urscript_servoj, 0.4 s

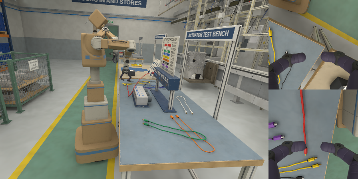R joints 91 5 -116 98 -56 -5 15, 336 -55 106, 3 14 -99, -97 22 0, 25, tips 0 -21 130, 0 20 131. L joints -40 130 31 131 -59 11 86, 293 362 240, 0 0 -100, -31 95 0, 25, tips 0 21 130, 0 -21 130. Torso joints 595. Base. Camera -79 -1635 550, 30 90 -32, 95 -30 5
servoj([1.5832, 0.0788, -2.0247, 1.7099, -0.9828, -0.0958, 0.2625]) # right
rq_move(205) # right
set_thumb([0.000, -0.021, 0.130]) # right
set_index([0.000, 0.020, 0.131]) # right
servoj([-0.7060, 2.2646, 0.5453, 2.2917, -1.0215, 0.1894, 1.5087]) # left
rq_move(204) # left
set_thumb([0.000, 0.021, 0.130]) # left
set_index([0.000, -0.021, 0.130]) # left
set_torso([0.595])
set_base([0.000, 0.000, 0.0000])

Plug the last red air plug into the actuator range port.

servoj([1.5824, 0.0738, -2.0251, 1.6987, -0.9831, -0.0897, 0.2588]) # right
rq_move(206) # right
set_thumb([0.000, -0.021, 0.131]) # right
servoj([-0.7099, 2.2638, 0.5431, 2.2817, -1.0203, 0.1913, 1.4987]) # left
set_base([0.008, 0.016, 0.0001])
